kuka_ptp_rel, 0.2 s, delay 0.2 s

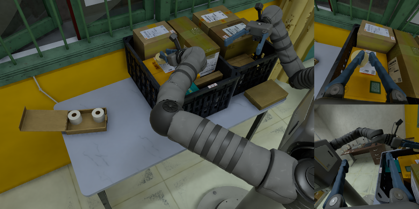R joints 10 37 26 120 -89 108 -63, 383 -250 405, 12 99 -7, 97 -13 -22, 124. L joints 93 9 -101 90 -164 62 67, 683 -150 295, 77 -40 -50, -43 -90 6, 15. Camera 209 605 1020, 36 -52 -78, -82 -57 0

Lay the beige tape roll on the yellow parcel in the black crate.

L: PTP_REL {A1 5.28, A2 -4.99, A3 -10.13, A4 -1.00, A5 0.65, A6 -4.95, A7 13.71}
L: GRIP(0.2)
